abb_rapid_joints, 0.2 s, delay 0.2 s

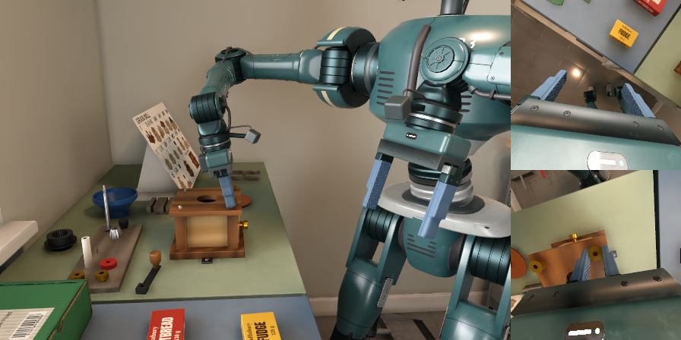R joints 96 79 -113 122 -85 77 -99, 316 -317 134, -16 14 -98, 66 75 0, 23. L joints 88 40 -84 136 -106 89 75, 351 93 232, 30 -11 -95, -34 -94 0, 102. Torso joints 439. Base. Camera 845 333 444, -66 -70 -28, -73 68 0
T_ROB_R: MoveAbsJ [96.2,79.5,-112.5,121.9,-85.1,77.0,-98.6], vmax, fine, tool0;
T_ROB_R: g_MoveTo 23.1;
T_ROB_L: MoveAbsJ [87.9,40.3,-84.4,136.0,-105.8,89.5,75.0], vmax, fine, tool0;
T_ROB_L: g_MoveTo 101.6;
Set_torso [439.4];
Set_base [0.0,0.0,0.0];

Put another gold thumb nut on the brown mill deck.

T_ROB_R: MoveAbsJ [93.3,87.0,-110.1,126.7,-89.3,69.5,-57.4], vmax, fine, tool0;
T_ROB_R: g_MoveTo 13.2;
T_ROB_L: MoveAbsJ [87.9,40.3,-84.4,135.9,-105.8,89.5,75.0], vmax, fine, tool0;
